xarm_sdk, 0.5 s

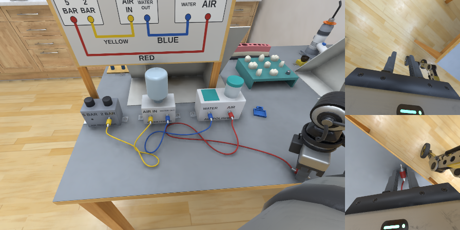R 130 -437 864, -20 -9 -98, -45 89 0, 24. L 429 400 1020, 10 0 -99, 0 -100 0, 33. Base. Head -27 46. Camera 111 -37 1291, 62 -32 -72, -46 -89 0
right.set_servo_cartesian([130.1, -437.0, 864.0, 179.8, -12.6, -153.2])
right.set_gripper_position(185)
left.set_servo_cartesian([429.0, 400.0, 1020.4, -179.9, -5.8, 0.0])
left.set_gripper_position(255)
base.move(0.0, 0.0, 0.0)
head.move(-27.2, 46.0)

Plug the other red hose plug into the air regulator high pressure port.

right.set_servo_cartesian([133.3, -435.9, 862.2, 179.7, -12.5, -153.2])
right.set_gripper_position(167)
left.set_servo_cartesian([429.3, 399.7, 1020.7, -179.9, -5.8, 0.0])
base.move(0.1, -0.1, 0.0)
